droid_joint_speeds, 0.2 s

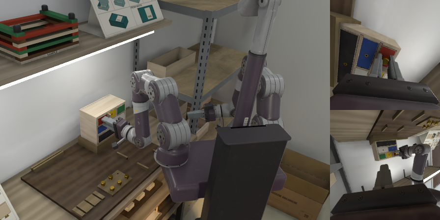R joints 4 23 49 99 -80 -73 10, 421 0 211, 26 93 -26, -96 28 1, 0. L joints 17 38 52 104 26 -102 -72, 442 409 186, 73 68 0, -14 16 98, 19. Torso joints 765. Base. Camera -866 490 1042, 83 -23 -51, -22 -97 8

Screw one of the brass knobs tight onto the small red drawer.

[0.00, 0.00, 0.00, 0.00, 0.00, 0.00, 0.00, 1.00, -0.02, 0.09, -0.14, 0.10, 0.02, -0.06, -2.01, 0.83, 0.000, 0.000, 0.000, 0.00]
